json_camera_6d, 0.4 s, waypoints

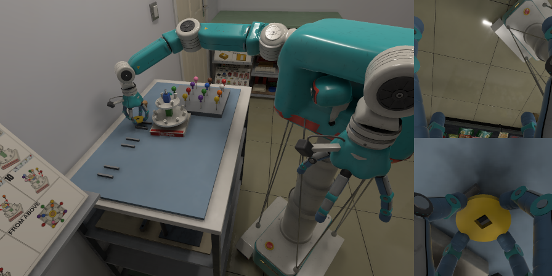R -305 -86 1010, 4 77 64, 13 -64 76, 45, tips 0 -29 122, 29 0 122, 0 30 122, -29 0 122. L 240 94 415, 4 76 64, -70 -44 57, 126, tips 0 73 123, 73 0 123, 0 -73 123, -73 0 123. Base. Camera 1473, -4 -76 -64
{"right": {"position": [-0.305, -0.086, 1.010], "rotation": [-0.991, -0.051, 0.127, 0.130, -0.637, 0.760], "gripper": 0.045, "thumb": [0.000, -0.029, 0.122], "index": [0.029, 0.000, 0.122], "middle": [0.000, 0.030, 0.122], "ring": [-0.029, 0.000, 0.122]}, "left": {"position": [0.240, 0.094, 0.415], "rotation": [-0.715, 0.472, -0.515, -0.698, -0.440, 0.565], "gripper": 0.126, "thumb": [0.000, 0.073, 0.123], "index": [0.073, 0.000, 0.123], "middle": [0.000, -0.073, 0.123], "ring": [-0.073, 0.000, 0.123]}, "base": [0.000, 0.000, 0.000]}

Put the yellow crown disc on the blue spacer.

{"right": {"position": [-0.298, -0.147, 0.958], "rotation": [-0.991, -0.050, 0.128, 0.130, -0.636, 0.760], "gripper": 0.030, "thumb": [0.000, -0.001, 0.107], "index": [-0.011, 0.000, 0.097], "middle": [0.000, -0.011, 0.098], "ring": [0.010, 0.000, 0.098]}, "left": {"position": [0.240, 0.094, 0.415], "rotation": [-0.715, 0.471, -0.516, -0.698, -0.440, 0.565], "gripper": 0.126, "thumb": [0.000, 0.073, 0.123], "index": [0.073, 0.000, 0.123], "middle": [0.000, -0.073, 0.123], "ring": [-0.073, 0.000, 0.123]}, "base": [0.001, 0.000, 0.000]}
